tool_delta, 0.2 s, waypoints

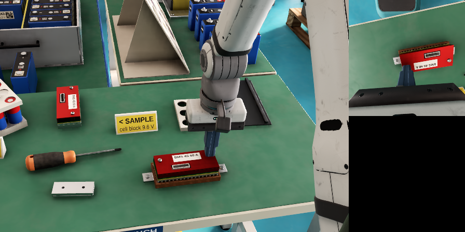R 103 577 615, 0 100 2, -99 0 -11, 0. Camera 630, 3 62 78, 100 -5 0

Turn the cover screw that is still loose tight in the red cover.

R501501511501501563501
